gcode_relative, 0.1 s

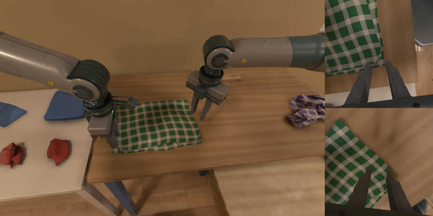R 514 -187 935, 6 1 -100, -75 -65 -6, 33. L 435 127 927, 7 2 -100, -100 3 -7, 32. Base. Head -6 46. Camera 135 -8 1377, 69 -7 -72, -10 -100 0

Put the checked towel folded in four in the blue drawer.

T1 G91 G1 X7.4 Y5.3 Z1.1 A0.0 B0.1 C1.7 S34.4
T2 G91 G1 X-0.7 Y-5.5 Z-0.1 A-0.1 B0.0 C3.4 S33.4
